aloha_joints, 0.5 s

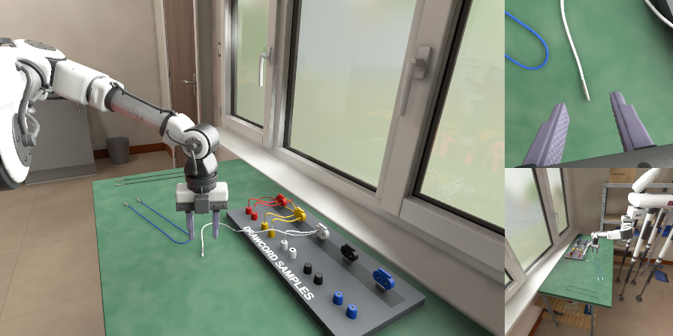R joints -81 101 109 132 -86 -69 -112, 569 114 56, -1 0 -100, 89 -46 0, 44. Torso joints 648. Base. Camera 320 -412 452, 55 75 -37, 81 -58 3
[-1.420, 1.767, 1.894, 2.304, -1.508, -1.202, -1.959, 0.40, 0.648, 0.000, 0.000, 0.000]

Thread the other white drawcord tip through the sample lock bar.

[-1.415, 1.727, 1.969, 2.243, -1.450, -1.165, -1.917, 0.12, 0.647, 0.000, 0.000, 0.000]
